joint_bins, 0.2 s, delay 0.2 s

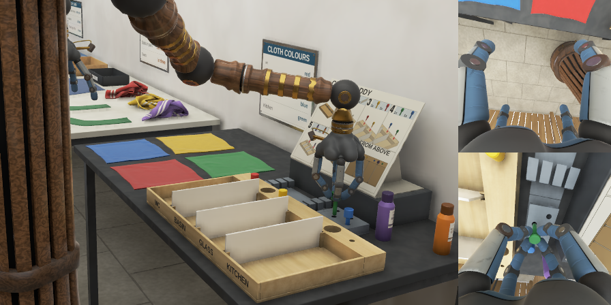R joints -25 62 96 90 -61 -85 -5, 645 -478 921, 0 0 -100, 46 -89 0, 20, tips 0 -19 178, 20 0 179, -1 20 179, -20 0 178. L joints 89 69 -92 131 73 -102 155, 465 426 1109, 0 0 -100, 42 -91 0, 195, tips 0 110 179, 110 0 179, 0 -110 179, -110 0 179. Torso joints 502. Base. Camera -902 -1104 1521, 81 52 -29, 55 -84 3

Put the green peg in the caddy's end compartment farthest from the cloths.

127 129 127 131 127 125 127 6 128 128 128 128 128 128 128 128 128 128 128 128 128 128 128 128 128 128 128 255 128 128 128 128 128 128 128 128 128 128 128 128 128 128 128 128
